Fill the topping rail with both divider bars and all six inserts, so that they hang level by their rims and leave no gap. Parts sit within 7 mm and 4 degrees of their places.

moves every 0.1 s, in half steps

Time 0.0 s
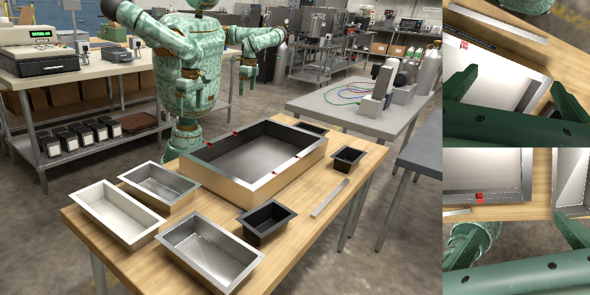C527 R477603523499600500450500414110e413517532 L539606610500600500550500586110e579545670

hold
hold
R498500499500504500500
R498500499500508500500
R499498497501514498500
R498498496501520498500 L499498502
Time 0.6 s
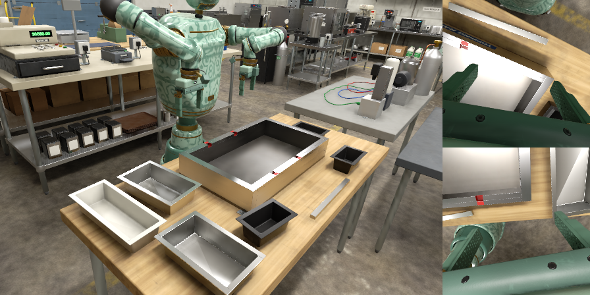C527 R477603523499600501445500416110e413517532 L539606610500600500550500586110e579545670

R496500495502528497500e488514499
R497500493502534497500
R498500492502540497500e487518498
R498500492502544497500
R498502492505548496500e484522499
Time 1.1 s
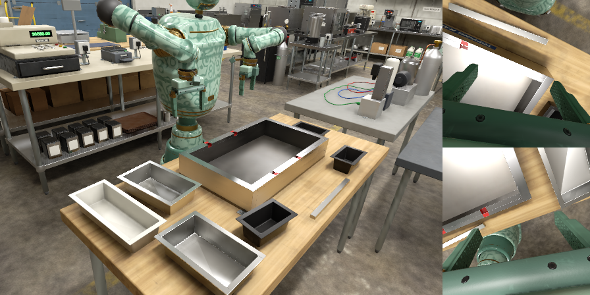C527 R476604521503600502419504441110e409520532 L539606610500600500550500586110e579545670

R497504491507554497500e483526496
R497504491507560497500e483528496
R498504492507564497500e485526497
R501506491509568497500e485530497
R503508492511572498500e486532496
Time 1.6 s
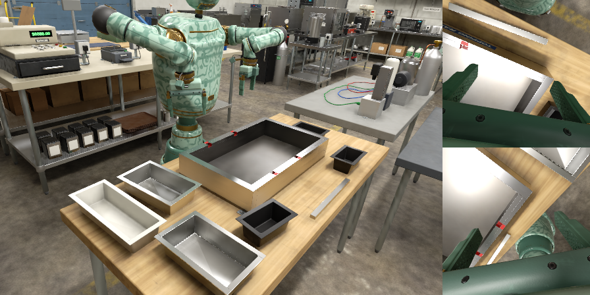C527 R476605518508599506401509495110e405527531 L539606610500600500550500586110e579545670

R504508493513574499500e489534495
R506508494514578500500e489532495
R508508496516580501500e493536493
R511510495518582502500e496536492
R512512496519584503500e498538492
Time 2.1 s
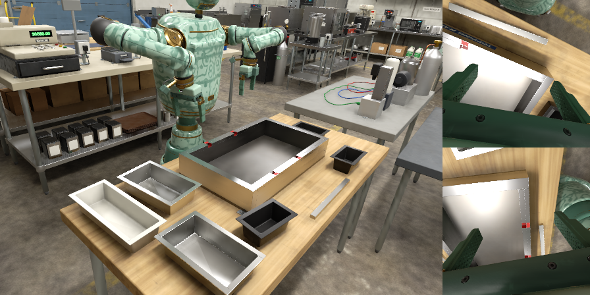C527 R478607517513598512418505556110e403536530 L539606610500600500550500586110e579545670

R516512498520586506500e502540489
R517510499523588508500e505538489
R522508500523588508500e511536488
R523508501524588511500e513536487
R528508502524588514500e517534485
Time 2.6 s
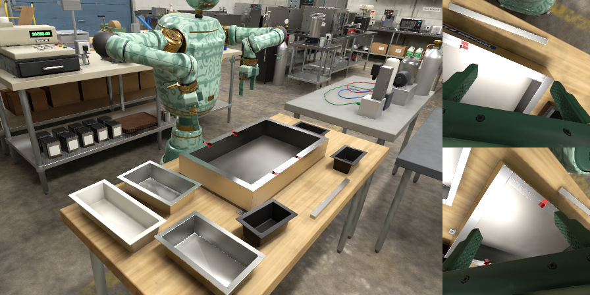C527 R483610517518596520490482598110e405546527 L539606610500600500550500586110e579545670

R529508503525588517500e523530484
R531504501524588518500e527524482
R531502504523586520500e528522483
R534500503522586522500
R534498503521586523500
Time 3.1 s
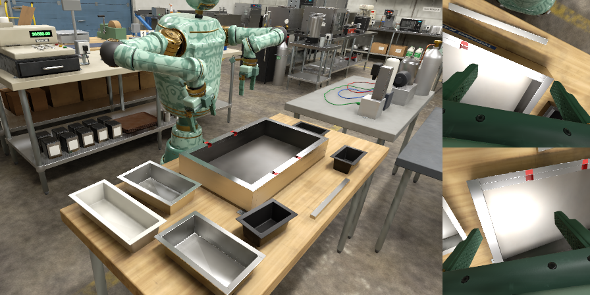C527 R492612517518595525564469570110e412553522 L539606610500600500550500586110e579545670

R533496500519586525500
R533494500518584524500e534512484
R533490498515584524500e536496485 Le500498500
R533486498514582526500e537490484
R531484497511584527500e539488485
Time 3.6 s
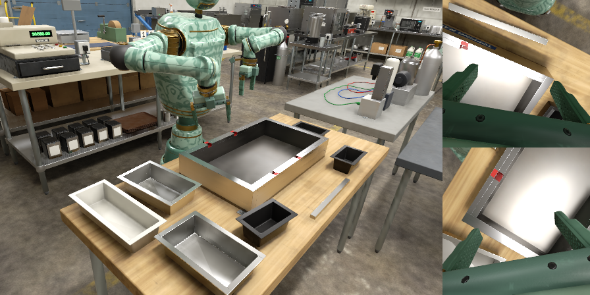C527 R500610517516595526599483502110e421554519 L539606610500600500550500586110e579545670

R530482494510582528500e537490488
R526480493507580526500e534484489
R524478492505578525500e534482492
R523476491502576523500e532480492
R521474490500574522500e530478494
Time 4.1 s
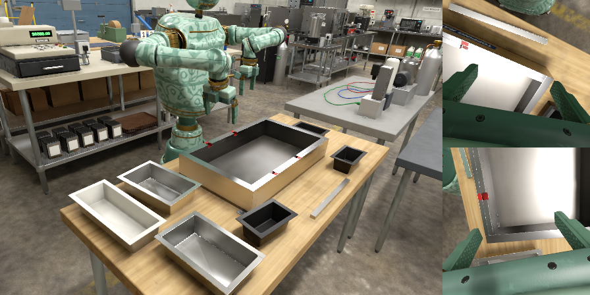C527 R507605514510597521577506437110e430550516 L539606610500600500550500586110e579545670

R518474488498572521500e525474495
R516472487498570518500e524474497
R513472487496570517500e524476497
R512472486496566514500e522474500 Le500500500
R510472485494562513500e518470502
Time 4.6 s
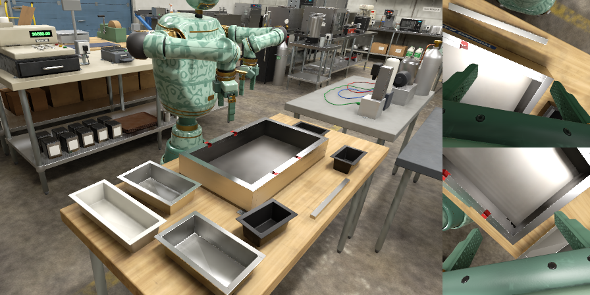C527 R511598511506599513525511404110e437544516 L539606610500600500550500586110e579545670

R508472484493558510500e515472503
R505470484493556510500e515474503
R503472488494552508500e512476503
R503474488494546506500e512478503
R503476488492542504500e507478504
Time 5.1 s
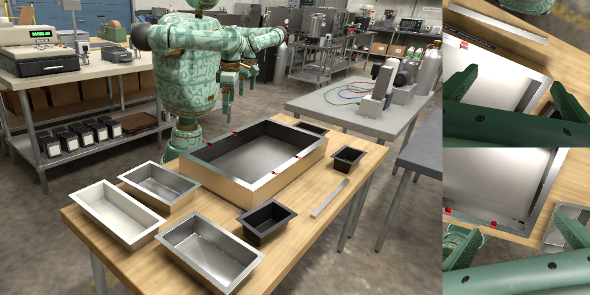C527 R513591507502600506477506403110e440537516 L539606610500600500550500586110e579545670

R501478488492538504500e509480504
R498480492495532504500e505484503
R500484493496528502500e505486503
R500486493496522502500
R501488496497516501500
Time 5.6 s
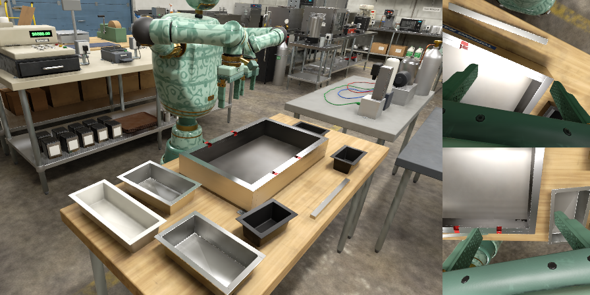C527 R513586504500600501453501412110e442533517 L539606610500600500550500586110e579545670

R499492497497510501500
R498496499500506500500
R497498501500502500500
hold
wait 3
R500500500
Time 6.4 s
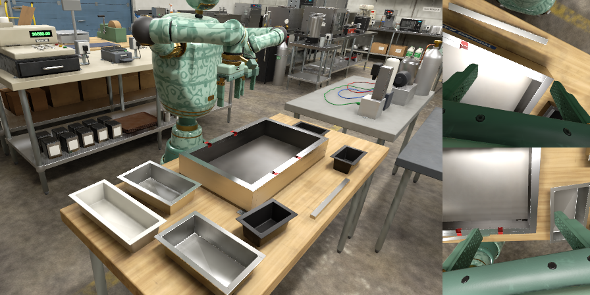C527 R513586504500600500450500414110e442532517 L539606610500600500550500586110e579545670

R500502500
R502508501e502516497 Le501502498
R501512503e502530494
R500518500e502534494 L500498500e504508498
R500520500e502534494 L500496500e504508498
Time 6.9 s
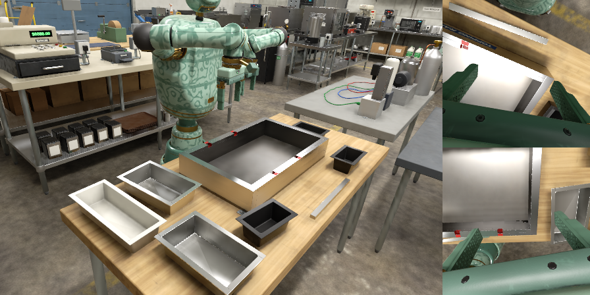C527 R513589504500600500450500414110e442537516 L539606610500600500550500586110e580546670

R499526502e502540494 Le504512498
R499528502e500544493 L499496502e505512496
R500534500e503548492 Le507514497
R500538500e503552492 Le506518494
R500540500e503554492 Le506516494
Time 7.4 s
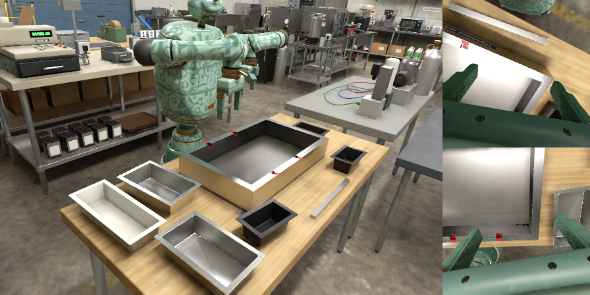C527 R513598504500600500450500414110e442549515 L539606610500600500550500586110e581549669

R497542501e503558492 L497498501e507520493
R500542500e504560491 Le507520493
R500544500e504560491 Le507518493
R499546502e504560491 Le507518493
R499546502e504562491 Le507522493
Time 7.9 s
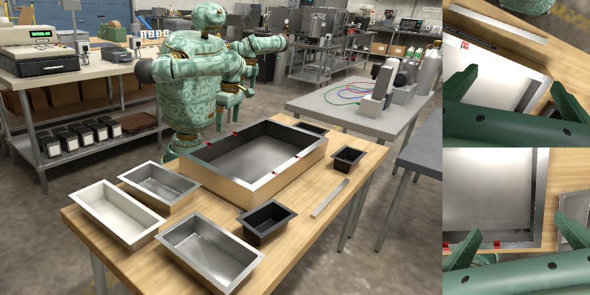C527 R513610504500600500450500414110e442564512 L539606610500600500550500586110e583554667

R500546500e503558492 Le507520493
R499544502e503556492 Le507520493
R499544502e504558491 Le507522493
R499542502e506560492 Le507522493
R500538500e506558492 Le506520492
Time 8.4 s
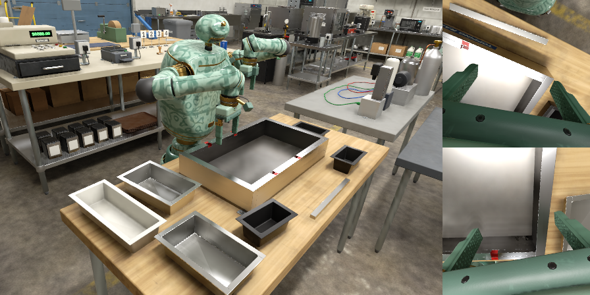C527 R513622504500600500450500414110e443580510 L539606610500600500550500586110e585560665

R497536501e504552493 Le506518492
R497532501e504546493 Le504516493
R499528502e503540495 Le503514495
R499526502e503536495 L500502500e503514495
R500520500e502530497 Le503512495
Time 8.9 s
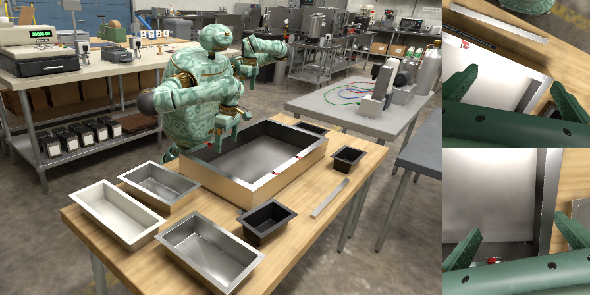C527 R513629504500600500450500414110e443592509 L539606610500600500550500586110e586564663

R499516502e499526497
R499510502e504518498 L497500501
R499506502e501516498
hold
hold
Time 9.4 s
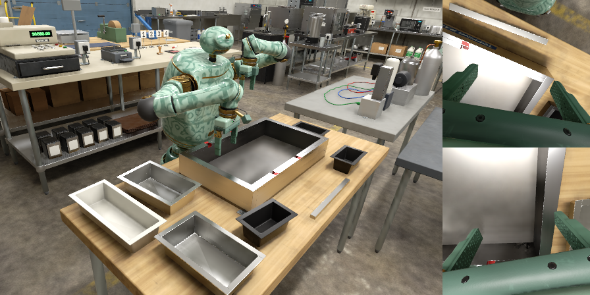C527 R513631504500600500450500413110e444596508 L539606610500600500550500586110e586565662

hold
E504500
E524503
E554506
E582509
E594510
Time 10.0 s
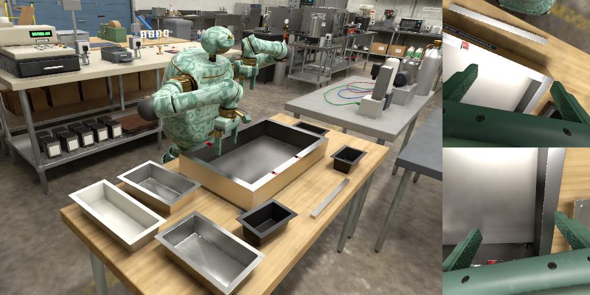C527 R513631504500600500450500414110e444596508 L539606610500600500550500586110e586565662

E583509
E555506
hold
hold
hold
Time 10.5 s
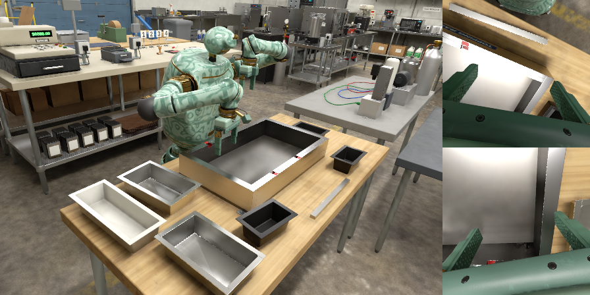C527 R513631504500600500450500414110e444596508 L539606610500600500550500586110e586565663

hold
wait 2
B500500499
B501500494
B502500486
L500500500 B503499475
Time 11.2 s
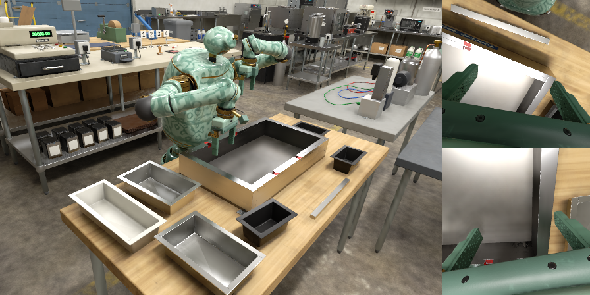C527 R509631503500600500448500415110e442596508 L538606608500600500553500585110e587565660

B504499465
B506499456
B507499448
B508498440
B509498433
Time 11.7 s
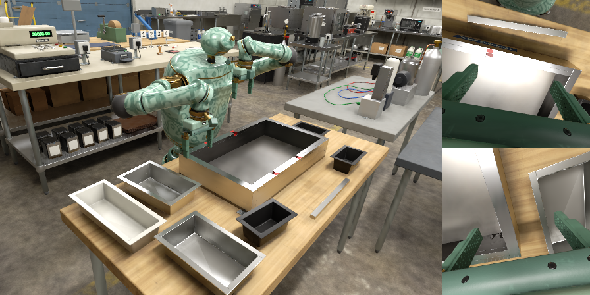C527 R484631494500600500433500426110e420596512 L531606593500600500567500574110e589565638

B510498427
B510498422
B510498419
B511498416
B511498415
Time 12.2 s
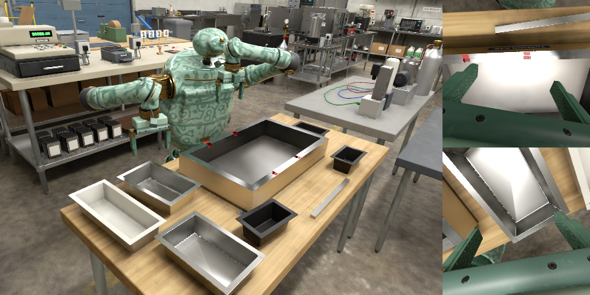C527 R442631491500600500415500448110e387596525 L515606572500600500585500552110e583565599

B511497415
B511497417
B511498419
B510498423
R501498503 B509498427
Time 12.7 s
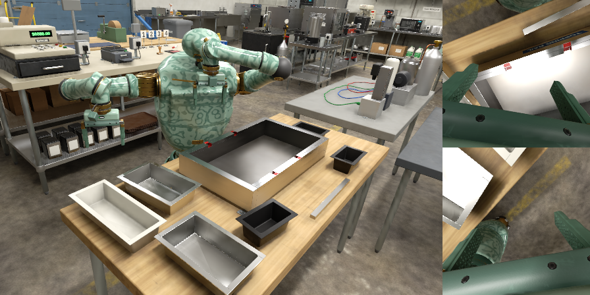C527 R400631500500600500403500475110e356596549 L493606556500600500597500525110e566565562

B509498434
B508499441
B507499449
B505499458
B504499467
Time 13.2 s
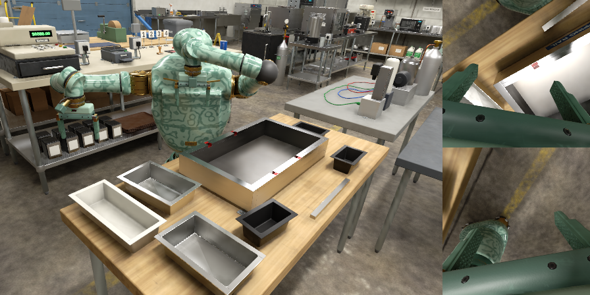C527 R375631512500600500400500494110e341596571 L477606550500600500600500506110e549565541

B503499477
B502500487
hold
hold
hold
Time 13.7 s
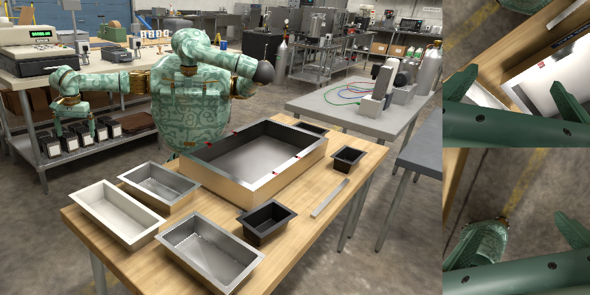C527 R371631515500600500400500497110e338596576 L474606549500600500600500503110e544565536

hold
L518504495500492500460
L539508485500482502460
L561512476500470502460
L575516471500464502468
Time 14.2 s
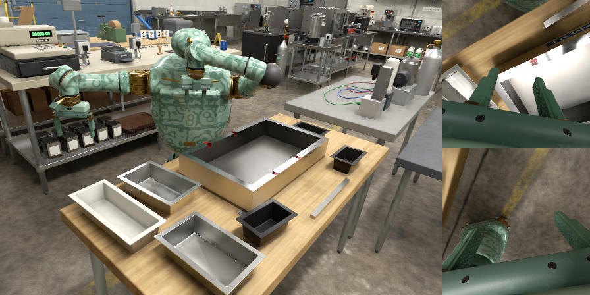C527 R371631515500600500400500497110e338596576 L483608545499600500598501519040e552568537

L581518469500462502500
L583518467498460502500
L583516467498460502500
L581518469498460502500
L581518467498460502500
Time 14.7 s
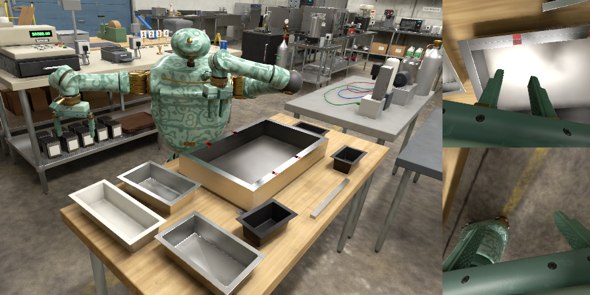C527 R371631515500600500400500497110e338596576 L504613536496600498585504552038e575575545

L583518467498460500500
L583516467498462500500
L583516467498462500500
L583518467498460502500
L581518467498460502500
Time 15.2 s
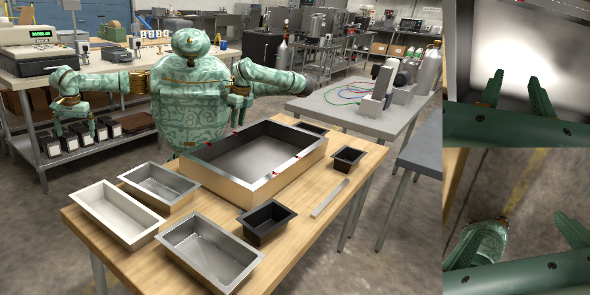C527 R371631515500600500400500497110e338596576 L526618528495600495562506578038e591581558

L581518467496460500500
L583518467496460498500
L583518467496460500500
L583516467498460500500
L583516465498460500500
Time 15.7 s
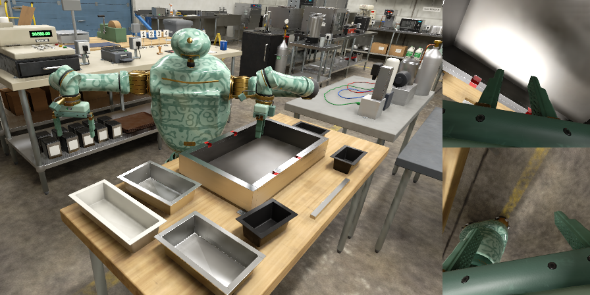C527 R371631515500600500400500497110e338596576 L547623519497600492530508595038e600586569

L583518465496460500500
L583518467496460500500
L583516467496462498500
L583516467496462498500
L583518467496460498500
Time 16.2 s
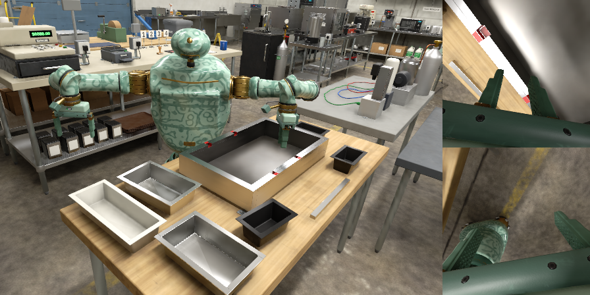C527 R371631515500600500400500497110e338596576 L569627510500599489496511599038e604590576

L583518467496460498500
L583518467496460498500
L583516467496460498500
L583518467496460498500
L583522467496462498500
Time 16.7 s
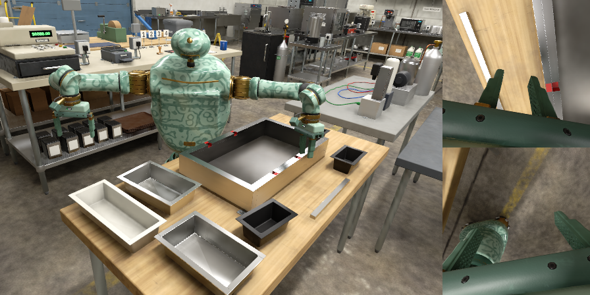C527 R371631515500600500400500497110e338596576 L591632501505599487461514591038e605593577

L581526467496462498500
L581534467496462498500
L577542469496464496500
L571556471498466496500
L563570472498468498500
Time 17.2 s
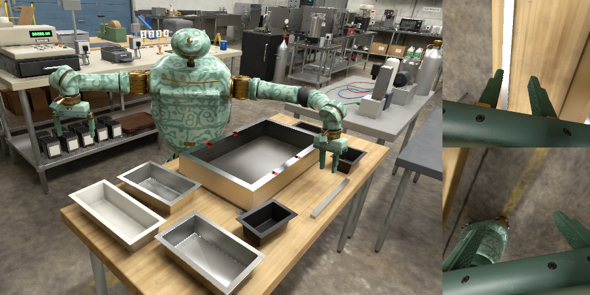C527 R371631515500600500400500497110e338596576 L611644493511599489434516573038e603596572

L549582480496476498500
L535586485496484498500
L518570493498492498500
L504550494
L498526498
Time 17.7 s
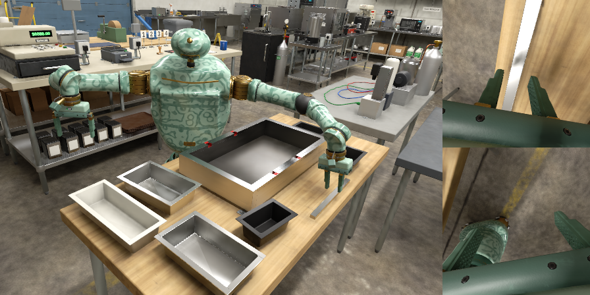C527 R371631515500600500400500497110e338596576 L618662490513599489426517565038e601603568

hold
hold
hold
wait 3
L500496500
hold
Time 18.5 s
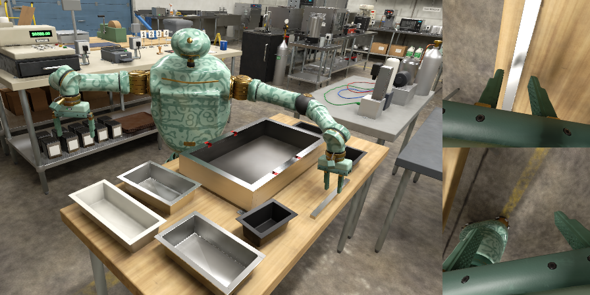C527 R371631515500600500400500497110e338596576 L618662490513598489426517566038e601604568

hold
L500500502
L500502502500498500492
L500514498
L500528494
L500534494
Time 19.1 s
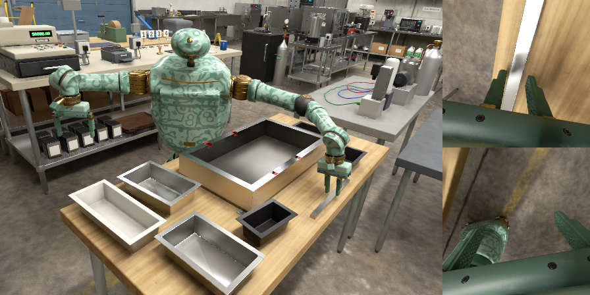C527 R371631515500600500400500497110e338596576 L618666489513599489426517565030e600605567

L502530496
L502518498
L502508500
hold
L502508500500500498470
hold
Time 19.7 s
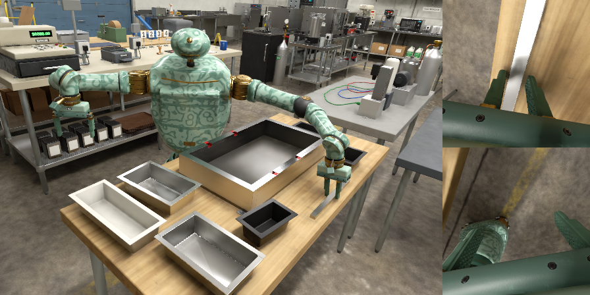C527 R371631515500600500400500497110e338596576 L618668489513599489426517565030e599606566

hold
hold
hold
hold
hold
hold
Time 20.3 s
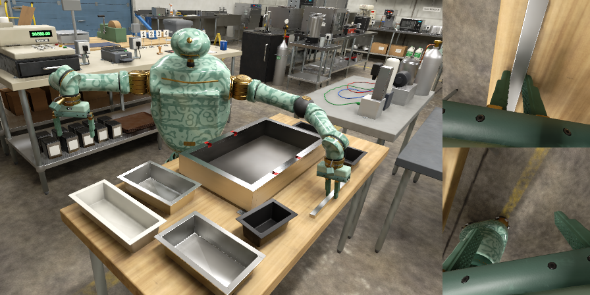C527 R371631515500600500400500497110e338596576 L618668489513598489426517565019e599606566

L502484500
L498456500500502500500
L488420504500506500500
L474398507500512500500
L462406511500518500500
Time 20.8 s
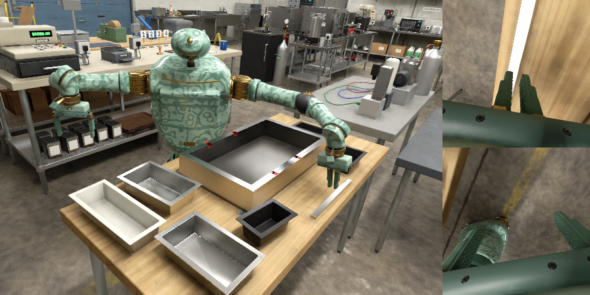C527 R371631515500600500400500497110e338596576 L616658489513598488428518567012e601601568

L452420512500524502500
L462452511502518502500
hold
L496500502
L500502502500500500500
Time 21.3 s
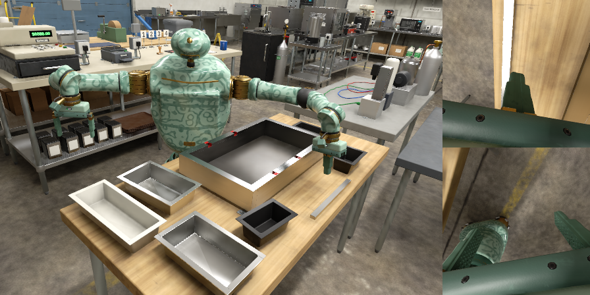C527 R371631515500600500400500497110e338596576 L608644491511599487437517576000e602597570

hold
hold
L502502500500500500538
L512520496502494502500
L522542493506488504500
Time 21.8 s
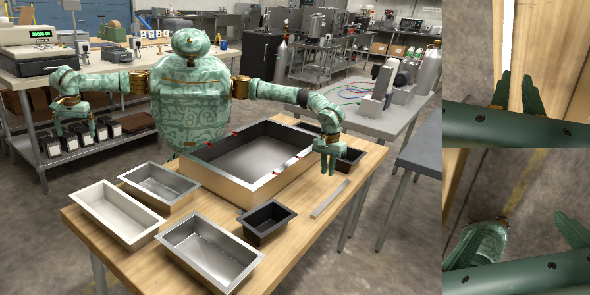C527 R371631515500600500400500497110e338596576 L609646491511599487436517575033e602597570

L532564491508484506500
L536572489508484508500
L532560491506486508500
L522542493504490504500
L512520496500494502500
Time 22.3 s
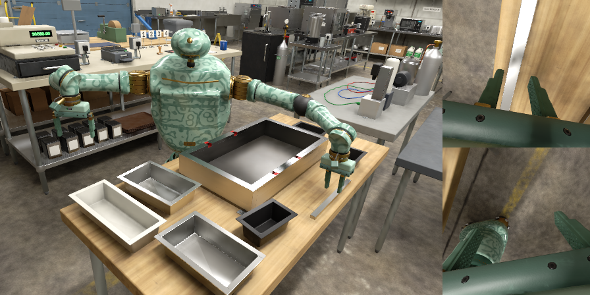C527 R371631515500600500400500497110e338596576 L617661488506600495426508567038e597603561

hold
hold
hold
L500514498500500498492
L502530498
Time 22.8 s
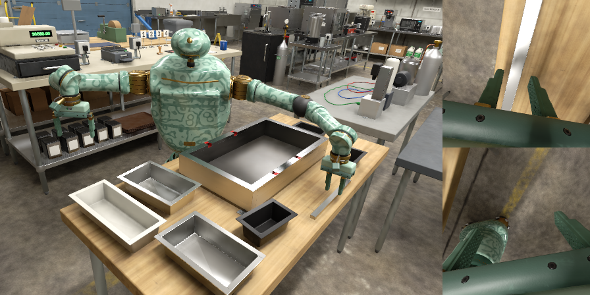C527 R371631515500600500400500497110e338596576 L617662488506600494426508567038e596604561

L502536498
L502528500
L502518500
L500508500
L500504500
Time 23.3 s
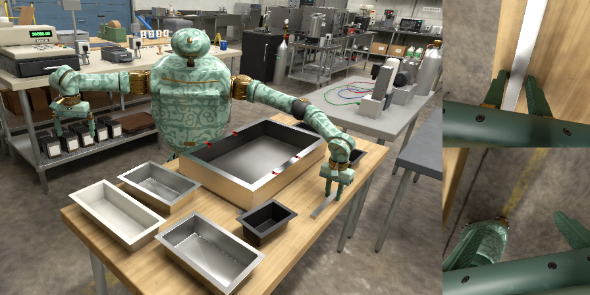C527 R371631515500600500400500497110e338596576 L618669487506600494426508566030e595607560

hold
L500504500500500500470
hold
hold
hold
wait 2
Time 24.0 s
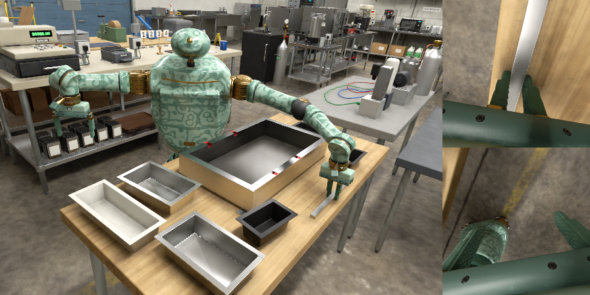C527 R371631515500600500400500497110e338596576 L618669487506600495426508567019e595607560

L500478500
L498450502500502500500
L488416504500506500500
L476400507500510500500
L464402511498518500500
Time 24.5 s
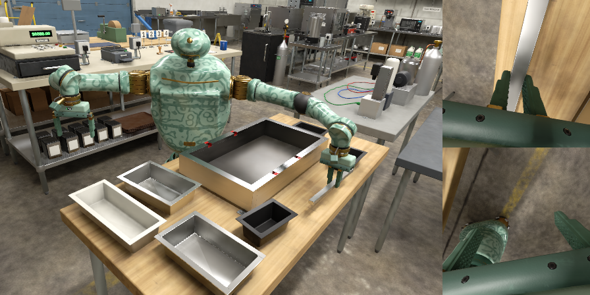C527 R371631515500600500400500497110e338596576 L615652488506600494430509570019e597600562

L451414516498524500500
L443434518500528500500
L435448520500530500500
L427464521500534500500
L423474523498538500500
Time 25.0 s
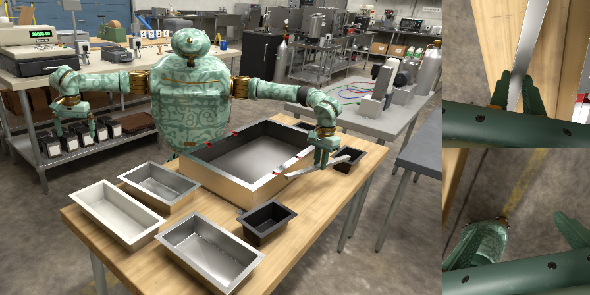C527 R371631515500600500400500497110e338596576 L599639493505599491451510587019e601594569

L421484525498540500500
L419492525500540500500
L417496525500540500500
L417498525498540500500
L419498525498540500500
